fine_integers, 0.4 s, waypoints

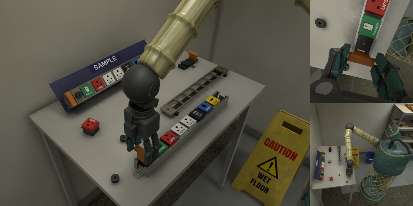R 580 48 951, -1 1 -100, -100 9 1, 57. Base. Camera 278 399 1523, 45 -61 -65, -79 -61 2
58006,4778,95076,21227,-23130,-158,5700,0,0,0

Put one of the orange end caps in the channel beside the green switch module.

58006,4778,94276,21229,-23118,-145,4638,38,1,-5
